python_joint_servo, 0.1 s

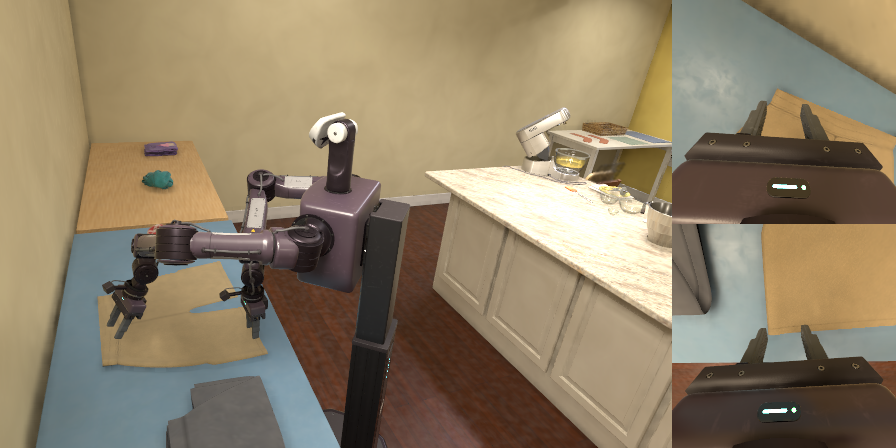R joints 91 -15 -111 99 -68 -2 159, 263 123 888, 0 0 -100, 70 -71 0, 48. L joints 100 37 -125 82 -63 -17 19, 610 326 926, 33 34 -88, 86 -49 13, 49. Torso joints 779. Base. Camera -290 1217 1846, 25 -87 -42, -95 -31 8
right.servo_j([1.592, -0.266, -1.940, 1.732, -1.193, -0.041, 2.778])
right.gripper.move(0.048)
left.servo_j([1.746, 0.642, -2.179, 1.438, -1.104, -0.294, 0.324])
left.gripper.move(0.049)
torso.move(0.779)
base.move(0.000, 0.000, 0.000)

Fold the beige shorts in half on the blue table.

right.servo_j([1.591, -0.268, -1.942, 1.728, -1.192, -0.041, 2.777])
left.servo_j([1.688, 0.614, -2.167, 1.395, -1.076, -0.327, 0.173])
torso.move(0.776)
